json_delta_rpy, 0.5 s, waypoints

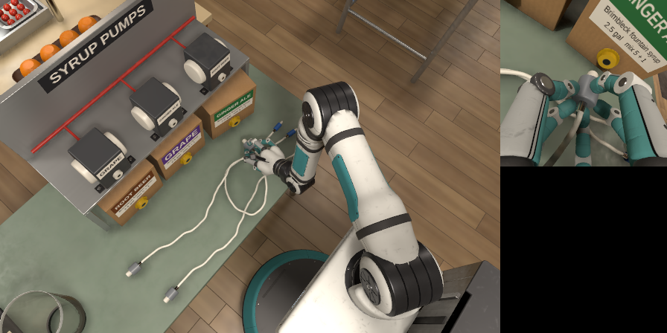R 562 -219 84, 84 -14 -53, -30 -92 -25, 24, tips 0 -22 146, 24 -7 146, 11 18 145, -11 13 143, -17 -5 143. Base. Camera 245 256 1321, 21 -31 -93, -77 -64 4

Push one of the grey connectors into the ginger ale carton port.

{"arm": {"position": {"x": 37.9, "y": -34.8, "z": -29.7}, "rotation": {"roll": 0.6, "pitch": -0.8, "yaw": -4.7}, "grip": 0.06, "thumb": {"thumb_x": 0.0, "thumb_y": 5.7, "thumb_z": -3.2}, "index": {"index_x": -9.3, "index_y": 1.9, "index_z": -3.7}, "middle": {"middle_x": -2.7, "middle_y": -7.5, "middle_z": -3.5}, "ring": {"ring_x": 2.4, "ring_y": -1.8, "ring_z": -1.2}, "little": {"little_x": 2.3, "little_y": 0.4, "little_z": -0.8}}}
